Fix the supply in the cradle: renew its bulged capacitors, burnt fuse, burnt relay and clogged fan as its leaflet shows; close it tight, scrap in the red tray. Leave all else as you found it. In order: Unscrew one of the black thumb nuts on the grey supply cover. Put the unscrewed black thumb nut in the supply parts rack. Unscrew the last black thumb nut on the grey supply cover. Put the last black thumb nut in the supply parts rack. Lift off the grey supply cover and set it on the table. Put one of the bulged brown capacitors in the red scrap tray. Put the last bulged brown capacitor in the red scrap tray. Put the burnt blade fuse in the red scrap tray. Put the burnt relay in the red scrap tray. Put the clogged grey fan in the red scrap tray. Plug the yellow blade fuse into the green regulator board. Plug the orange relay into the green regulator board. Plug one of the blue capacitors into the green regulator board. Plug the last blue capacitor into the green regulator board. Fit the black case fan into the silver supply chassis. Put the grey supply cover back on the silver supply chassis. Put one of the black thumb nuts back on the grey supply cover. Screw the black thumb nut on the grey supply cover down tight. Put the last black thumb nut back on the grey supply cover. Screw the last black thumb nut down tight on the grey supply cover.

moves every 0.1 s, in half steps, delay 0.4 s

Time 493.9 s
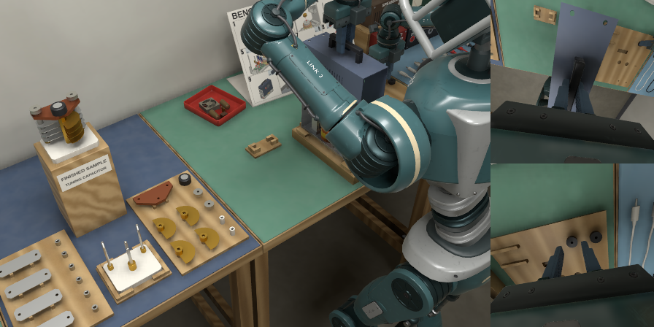C542 R595745614500600500582500557034e663677583 L550675544500600500582500557014e501628487

L501508498
L499508502
L501508503
L502508501
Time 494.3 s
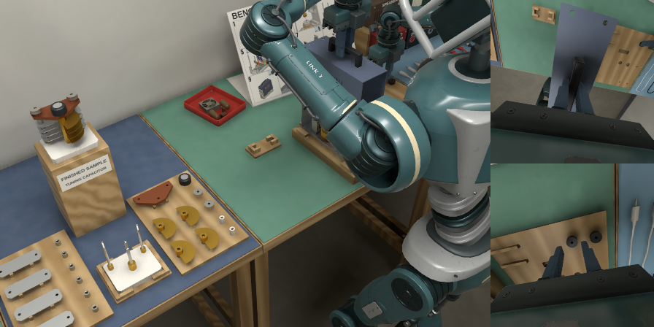C542 R595745614500600500582500557034e663677583 L550678544500600500582500557014e501628487

L501508498
L500508500
L500508500
L500510500
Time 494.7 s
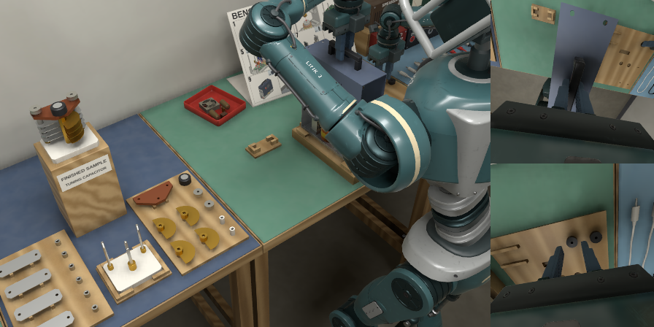C542 R595745614500600500582500557034e662677583 L550680544500600500582500557014e501629488

L499510497
L499510497
L500508500
L500508500
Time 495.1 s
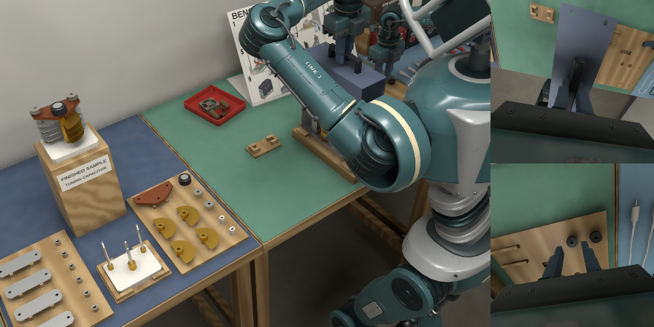C542 R595745614500600500582500557034e662677583 L550683544500600500582500557014e500630488

L501508498
L499506497
L498506499
L500508500
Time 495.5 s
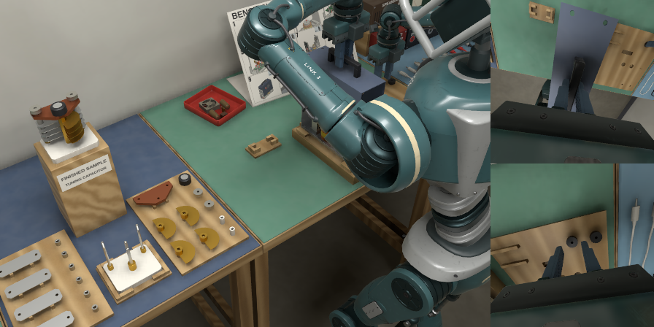C542 R595745614500600500582500557034e662677583 L550685544500600500582500557014e500631488

L500510500
L501510498
L501510498
L501508498
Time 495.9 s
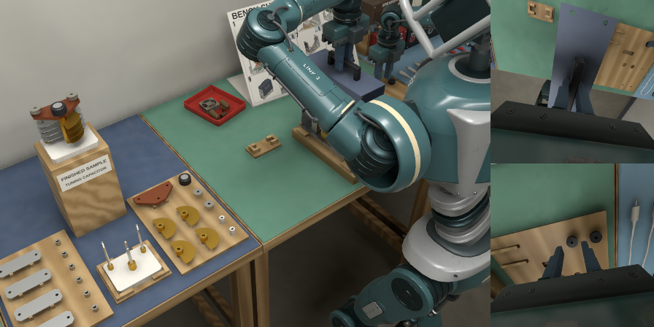C542 R595745614500600500582500557034e662677583 L550687544500600500582500557014e499632488

L500508500
L500508500
L500508500
L498508499
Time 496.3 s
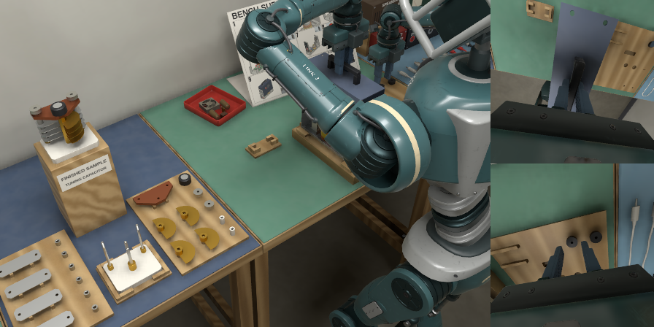C542 R595745614500600500582500557034e662677583 L550690544500600500582500557014e499633489

L498510499
L498510499
L498508499
L498508499
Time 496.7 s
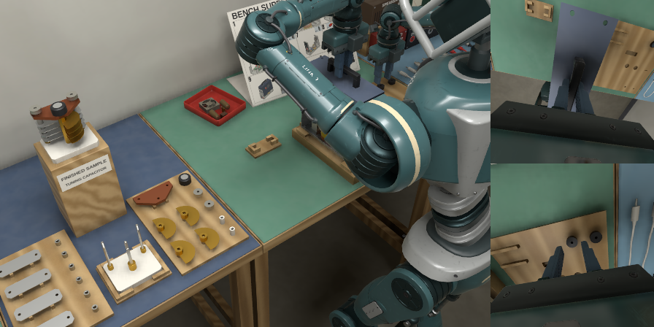C542 R595745614500600500582500557034e662677583 L550692544500600500582500557014e498634489

L498508499
L497508501e504496501
L499508502
L500508500
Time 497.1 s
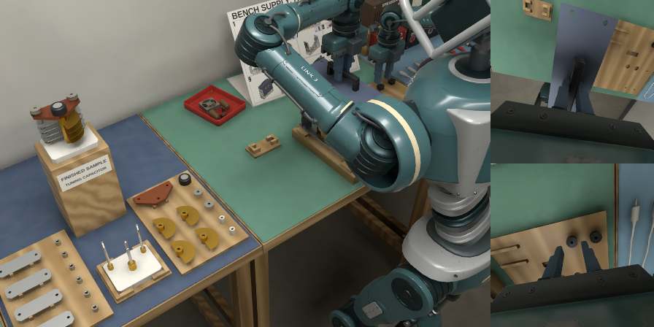C542 R595745614500600500582500557034e663677583 L550695544500600500582500557014e498635490

L500510500
L501510498
L501508498
L500508500
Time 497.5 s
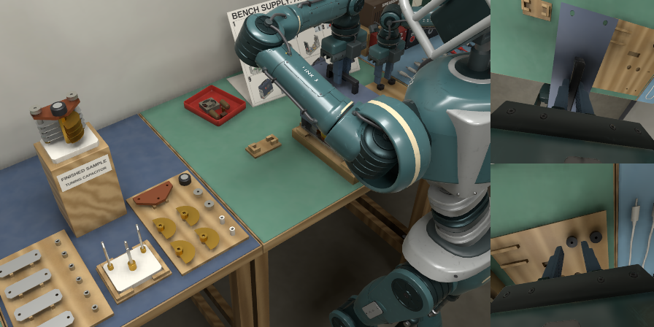C542 R595745614500600500582500557034e663677583 L550697544500600500582500557014e498635490

L500510500
L500508500
L500504500
hold
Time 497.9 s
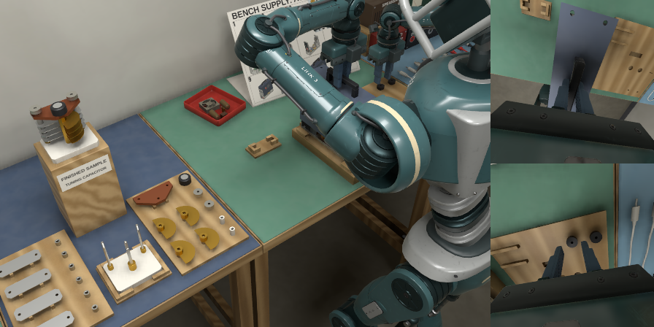C542 R595745614500600500582500557034e663677583 L550700544500600500582500557014e498637490

hold
hold
L500498500
L499500502
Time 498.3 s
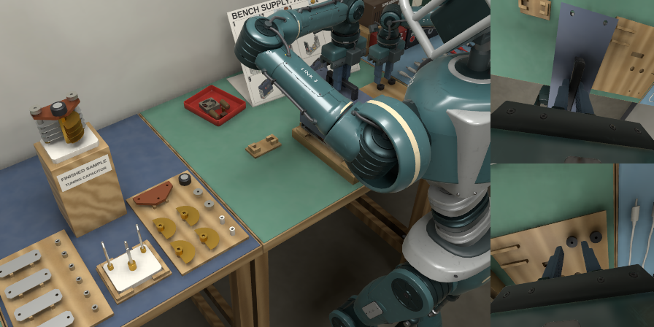C542 R595745614500600500582500557034e663677583 L550702544500600500582500557014e498638491

hold
L498500499
L499502497
hold
L498502499
hold
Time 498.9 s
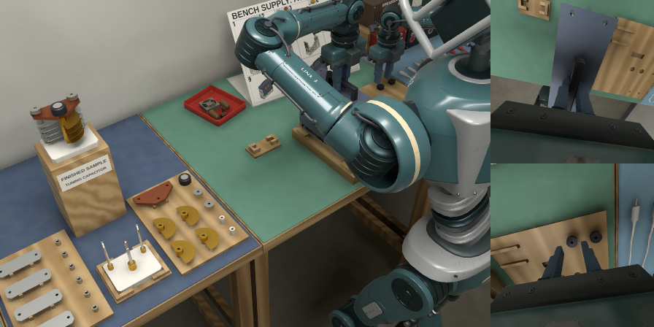C542 R595745614500600500582500557034e663677583 L550702544500600500582500557014e498638491

L500502500
L501502498
L501502498
L501502498
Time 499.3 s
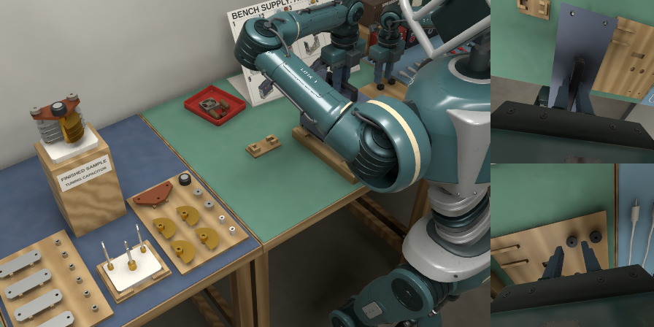C542 R595745614500600500582500557034e663677583 L550703544500600500582500557014e497638491

L501502498
L501500498
L500500500
L502502501
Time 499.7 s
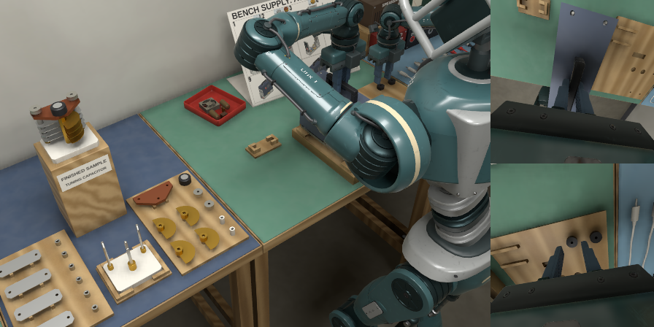C542 R595745614500600500582500557034e663677583 L550704544500600500582500557014e497639491

hold
L500500500
hold
L501500498
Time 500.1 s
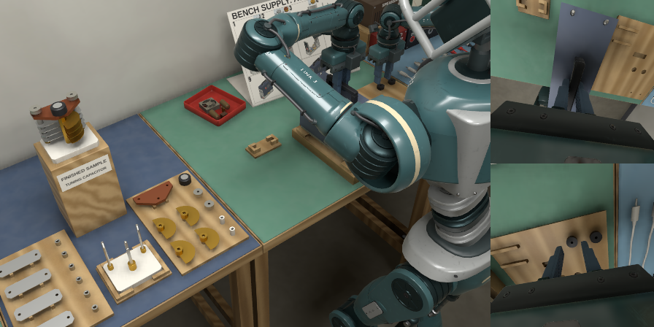C542 R595745614500600500582500557034e663677583 L550705544500600500582500557014e497639491

L501500498
L498502499
L498502499
hold
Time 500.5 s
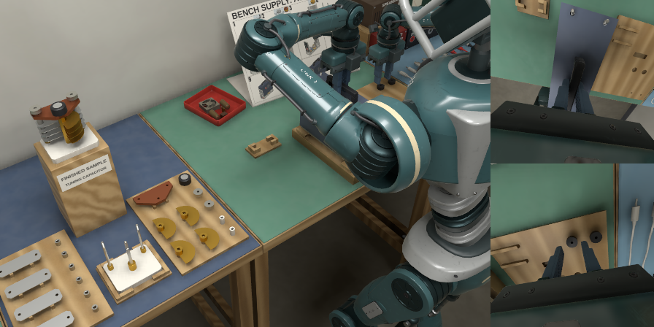C542 R595745614500600500582500557034e663677583 L550705544500600500582500557014e498639492

L500500500
L498502499
L498504499
hold
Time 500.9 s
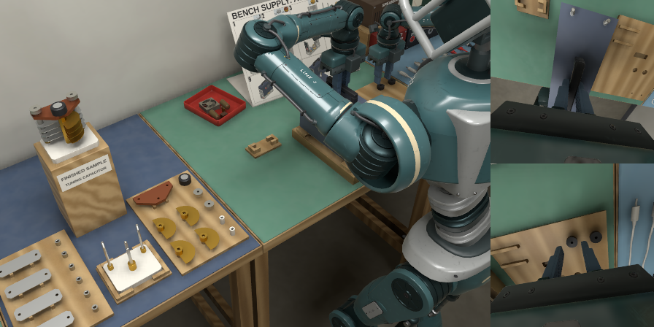C542 R595745614500600500582500557034e663677583 L550706544500600500582500557014e497640492

L500498500
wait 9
L499498502
hold
hold
L499498502
hold
hold
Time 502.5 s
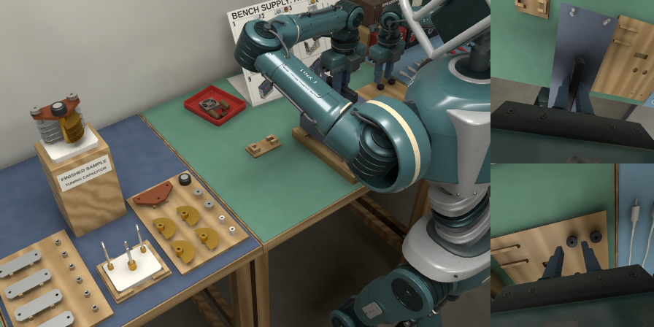C542 R595745614500600500582500557034e663677583 L550706544500600500582500557014e497640492

hold
L500500500
hold
hold
L500502500500500500520
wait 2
L500500500
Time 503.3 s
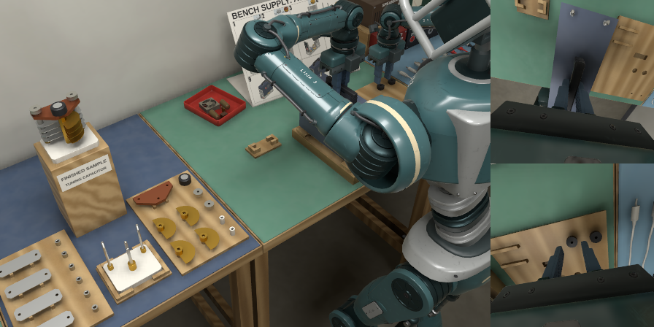C542 R595745614500600500582500557034e663677583 L550706544500600500582500557014e497640492

L500498500
L500490500
L498478499
L498464499
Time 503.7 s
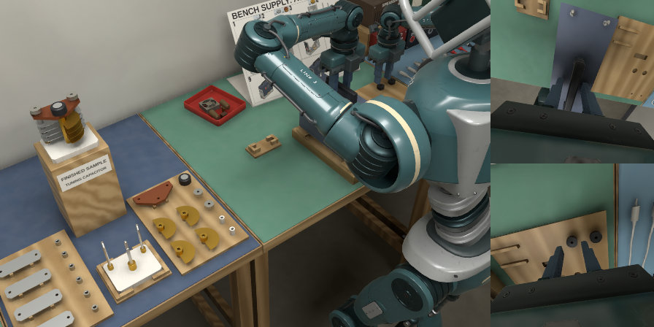C542 R595745614500600500582500557034e663677583 L550706544500600500582500557034e497640492

L498452496
L491444492
L483444486
L467458470
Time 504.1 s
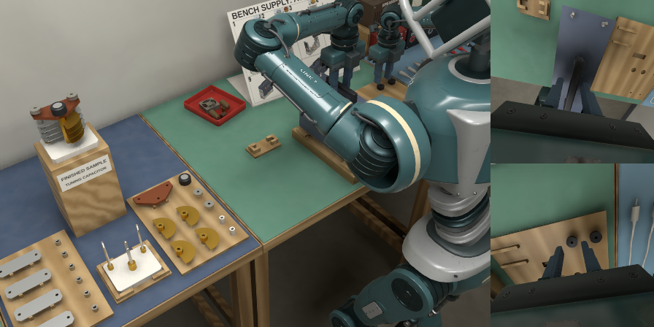C542 R595745614500600500582500557034e663677583 L549703544500600500582500557034e497639491

L450472456e465488442
L439482451500500500500
L436486448
L435492450
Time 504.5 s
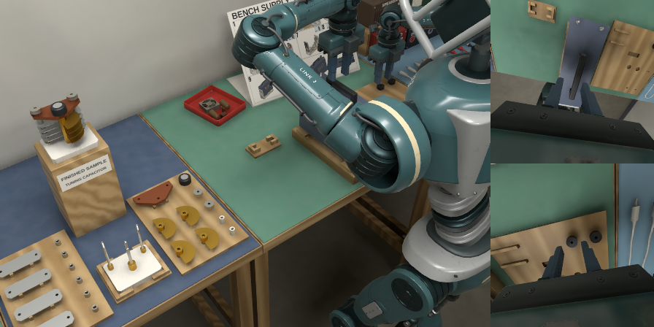C542 R595745614500600500582500557034e663677583 L545690540500600500582500557034e495634485

L432496451
L432500451e470514428
L431502452
L431502452
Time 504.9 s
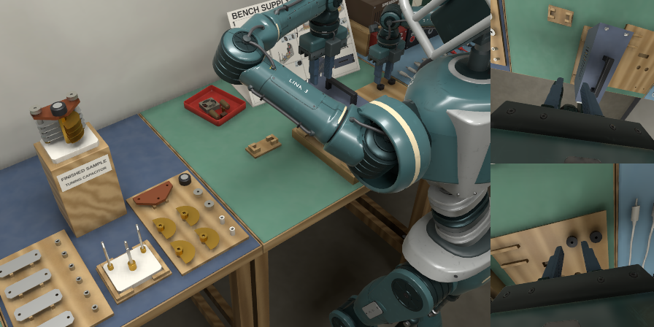C542 R595745614500600500582500557034e663677583 L531687529500600500582500557034e486635470

L430502449
L430500449
L432500451
L435502453e494522435
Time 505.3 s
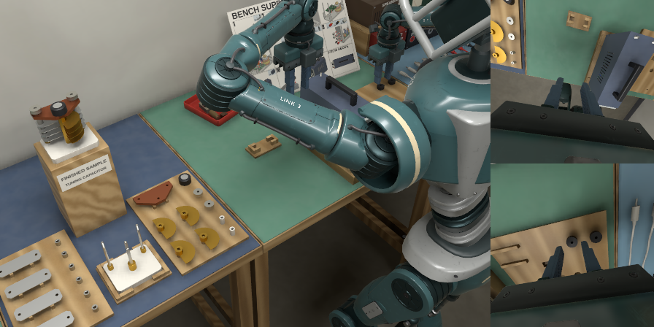C542 R595745614500600500582500557034e663677583 L516687518500600500582500557034e479640453

L440502456
L450502460
L461502468
L469502478
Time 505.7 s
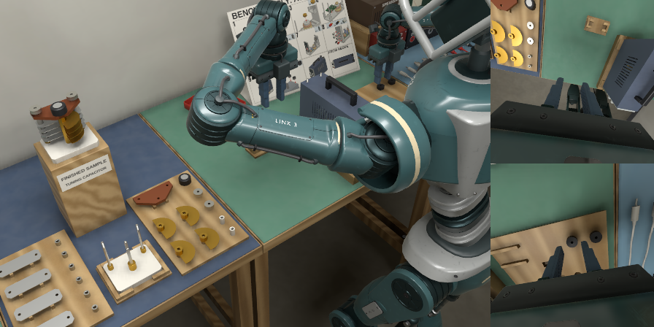C542 R595745614500600500582500557034e663677583 L501688508500600500582500557034e476646438

L476500486
L487500491
hold
hold
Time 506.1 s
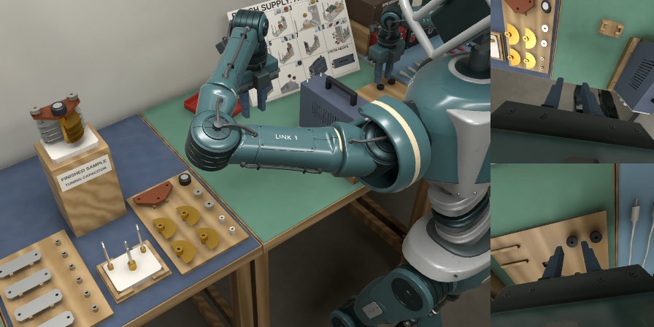C542 R595745614500600500582500557034e663677583 L492688500500600500582500557034e476650429

hold
R500502500
R500504500
R499508502
R501510503
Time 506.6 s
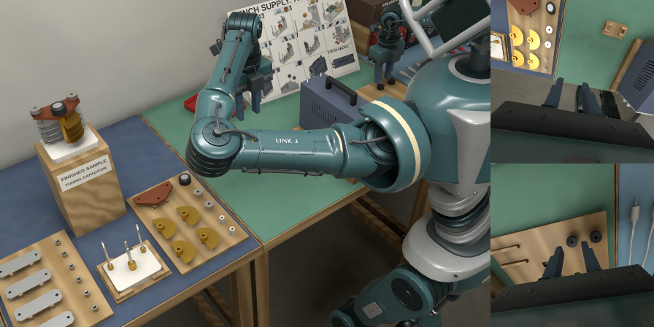C542 R595745614500600500582500557034e663677583 L490688499500600500582500557034e476651428

R501510503
R499512502
R500512500
R500510500
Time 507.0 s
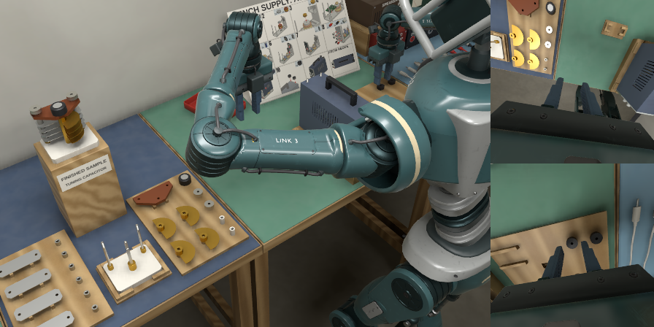C542 R595746614500600500582500557034e662678583 L490688499500600500582500557034e476651428

R499510502
R499512502
R500512500
R498510499
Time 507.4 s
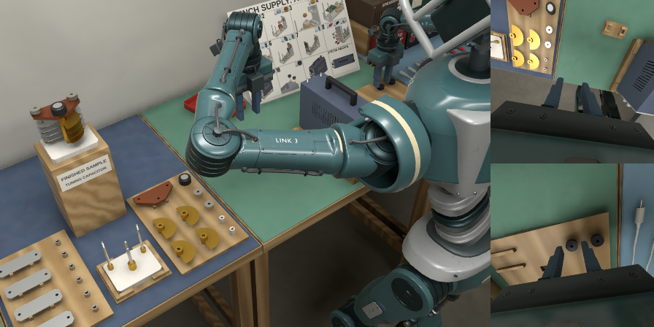C542 R595748614500600500582500557034e662679583 L490688499500600500582500557034e476651428

R498510499
R500512500
R500510500
hold
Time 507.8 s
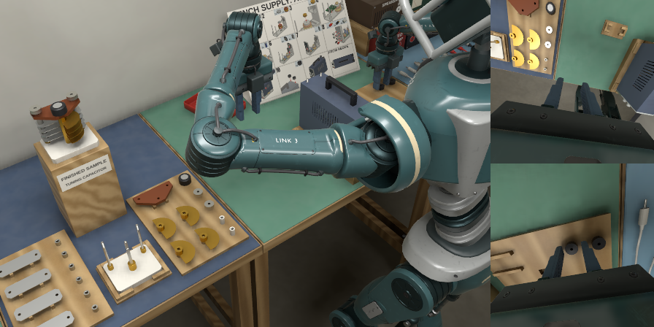C542 R595751615500600500582500557034e661680583 L490688499500600500582500557034e476651428

hold
R500500500
hold
R500500500500500500466
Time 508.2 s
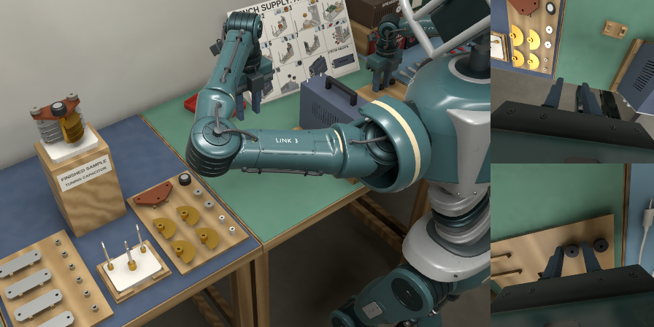C542 R595753615500600500582500557034e661681583 L490688499500600500582500557034e476651428

hold
hold
hold
hold
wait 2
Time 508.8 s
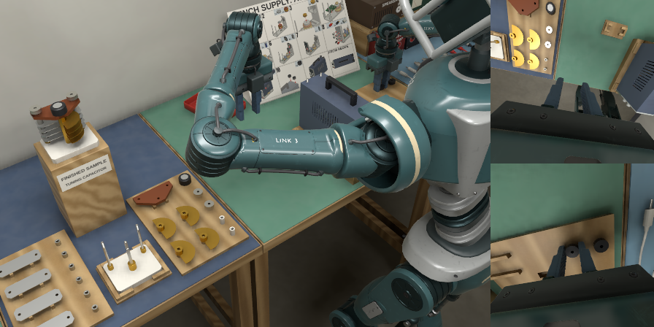C542 R595753615500600500582500557023e661681583 L490688499500600500582500557034e476651428

hold
R501488498
R501474498
R499458497
R496448495
R486440488
R475436480
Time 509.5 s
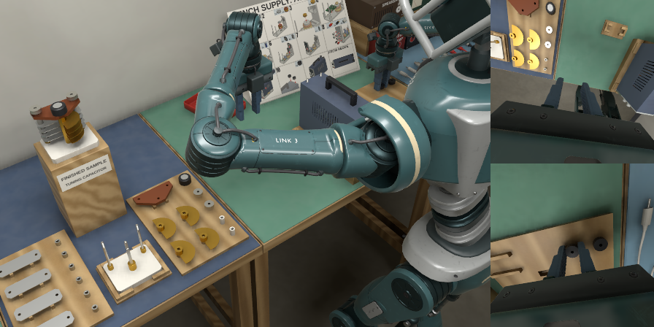C542 R595750614500600500582500557023e662680583 L490688499500600500582500557034e476651428

R463434472
R455436467
R453436463
R451436461498500499500
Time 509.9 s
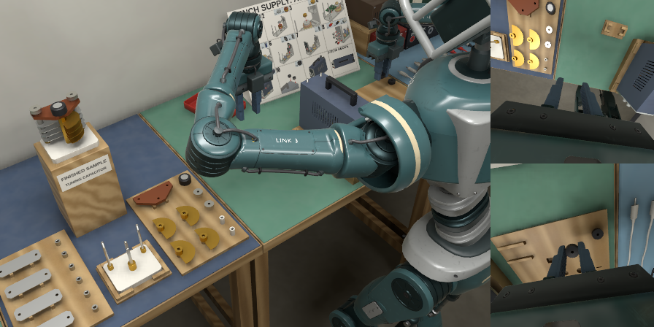C542 R592737612500600500582500557023e661675584 L490688499500600500582500557034e476651428

R453434463
R456432462
R455430464
R453434465
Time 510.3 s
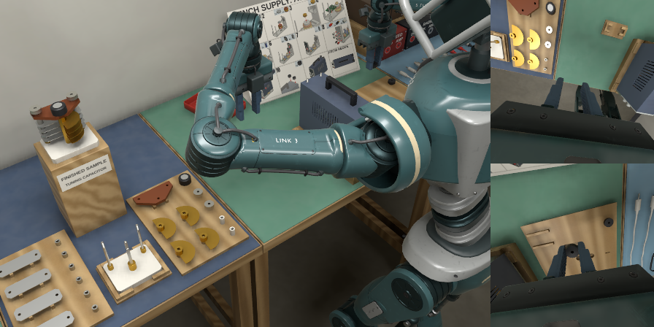C542 R582723604500600500582500557023e654670585 L490688499500600500582500557034e476651428

R451444461e452466499
R446456455
R440470446 L500500500
R436482441
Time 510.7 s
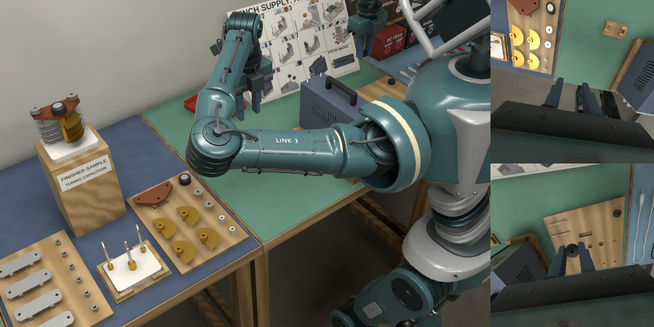C542 R572708596500600500582500557023e645664586 L490688499500600500582500557034e476651428

R436486441
R438486442
R438490445
R439496451
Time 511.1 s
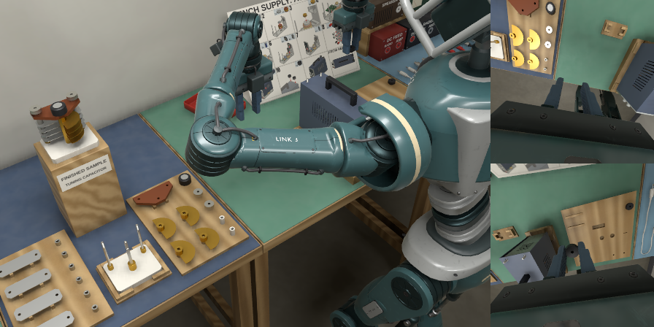C542 R559701584501600500582500557023e632659584 L490688499500600500582500557034e476650428

R450506463
R463516477
R479522488
R492524494
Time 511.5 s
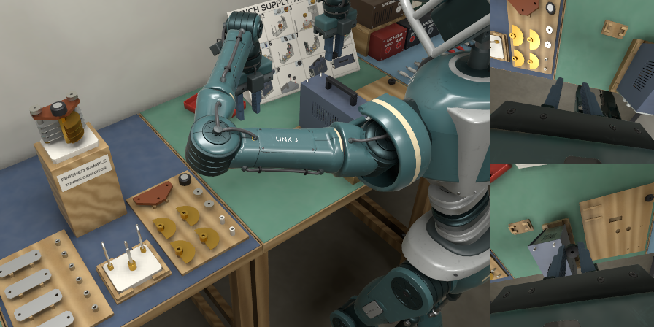C542 R545698572501600499582500557023e618657580 L490688499500600500582500557034e476650428

R498516499
hold
R500500500
hold
